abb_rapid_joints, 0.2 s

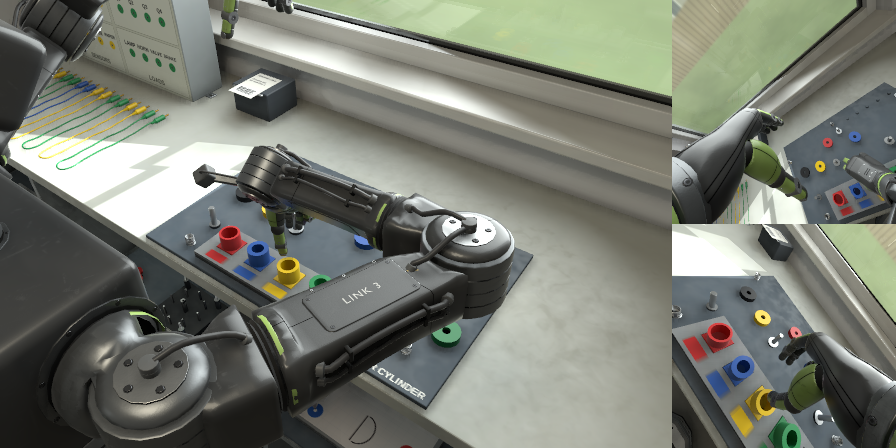R joints 89 24 -94 116 53 -73 72, 438 18 87, -1 0 -100, 91 43 -1, 51, tips 15 14 124, 24 80 125, 6 80 125, -10 40 62, -21 39 56. L joints 111 20 -56 84 70 -115 55, 490 85 426, 0 0 -100, -100 0 0, 96, tips 15 12 123, 21 -106 124, 4 -106 125, -13 -107 122, -28 -104 102. Torso joints 400. Base. Camera -62 -485 709, 59 48 -65, 61 -79 -2
T_ROB_R: MoveAbsJ [88.9,24.5,-93.6,115.7,52.8,-73.3,72.5], vmax, fine, tool0;
T_ROB_R: g_MoveTo 51.4;
T_ROB_R: Set_thumb [15.3,13.5,124.4];
T_ROB_R: Set_index [23.6,79.7,125.2];
T_ROB_R: Set_middle [6.3,80.1,125.4];
T_ROB_R: Set_ring [-9.6,40.0,62.3];
T_ROB_R: Set_little [-21.4,39.2,56.4];
T_ROB_L: MoveAbsJ [110.5,19.5,-56.0,84.3,69.8,-115.5,55.4], vmax, fine, tool0;
T_ROB_L: g_MoveTo 96.0;
T_ROB_L: Set_thumb [15.0,12.0,123.1];
T_ROB_L: Set_index [21.1,-105.6,124.2];
T_ROB_L: Set_middle [4.0,-106.2,125.3];
T_ROB_L: Set_ring [-12.6,-106.9,121.5];
T_ROB_L: Set_little [-28.1,-104.4,102.2];
Set_torso [400.4];
Set_base [0.0,0.0,0.0];

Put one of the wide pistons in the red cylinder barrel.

T_ROB_R: MoveAbsJ [90.4,19.4,-93.5,103.5,58.2,-66.2,61.2], vmax, fine, tool0;
T_ROB_R: g_MoveTo 51.0;
T_ROB_R: Set_thumb [15.3,13.9,124.4];
T_ROB_R: Set_index [23.5,80.6,125.2];
T_ROB_R: Set_middle [6.3,79.9,125.4];
T_ROB_R: Set_ring [-9.6,40.0,64.3];
T_ROB_R: Set_little [-21.4,39.3,59.4];
T_ROB_L: MoveAbsJ [110.9,19.3,-55.9,83.7,69.9,-115.6,55.0], vmax, fine, tool0;
Set_torso [397.2];
Set_base [0.1,-0.1,0.0];
